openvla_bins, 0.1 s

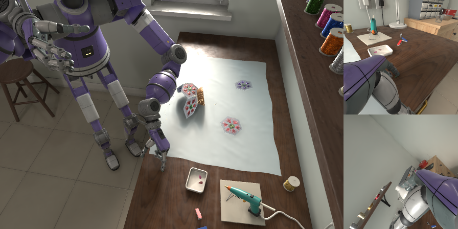R -213 -160 496, 99 11 3, -7 76 -65, 96, tips 15 -12 123, 21 106 124, 4 106 125, -13 107 122. L -77 191 909, -34 87 35, -82 -46 34, 61, tips 15 5 124, 15 -99 125, 6 -44 74, -10 -40 66. Camera 1590, -1 -63 -78

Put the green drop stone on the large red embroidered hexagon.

128 128 128 128 128 128 255 128 128 128 128 128 128 128 128 128 128 128 128 119 125 130 128 128 128 160 128 128 128 128 128 128 128 128 128 128 128 128
